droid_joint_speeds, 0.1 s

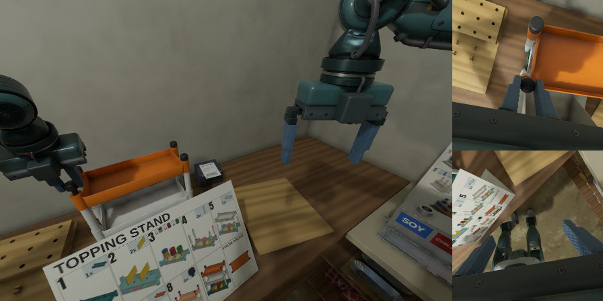R joints 132 41 -102 105 -55 98 -117, 383 -163 1264, 0 0 -100, 0 -100 0, 110. L joints 110 73 -91 119 86 -99 75, 422 352 1163, 26 17 -95, 51 -86 -1, 22. Torso joints 480. Base. Camera 119 1 1431, 86 1 -51, 1 -100 0

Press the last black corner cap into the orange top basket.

[0.00, -0.01, 0.00, 0.00, 0.00, 0.00, 0.00, 0.00, -0.11, 0.07, -0.05, 0.06, -0.11, 0.12, 0.00, 1.00, 0.000, 0.000, 0.000, 0.00]
